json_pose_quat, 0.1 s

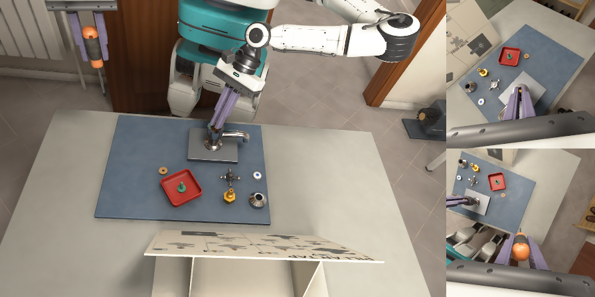R 475 -194 310, 0 0 -100, 49 -87 0, 32. L 407 100 126, 43 -19 -88, -40 -92 0, 7. Base. Camera 1007 203 811, -60 -7 -79, -28 95 12
{"right": {"position": [0.475, -0.194, 0.310], "rotation": [0.001, -0.968, -0.252, -0.002], "gripper": 0.032}, "left": {"position": [0.407, 0.100, 0.126], "rotation": [0.051, 0.950, -0.198, 0.237], "gripper": 0.007}, "base": [0.000, 0.000, 0.000]}

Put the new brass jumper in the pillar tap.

{"right": {"gripper": 0.000}, "left": {"position": [0.407, 0.100, 0.124], "rotation": [0.051, 0.950, -0.198, 0.238], "gripper": 0.028}}
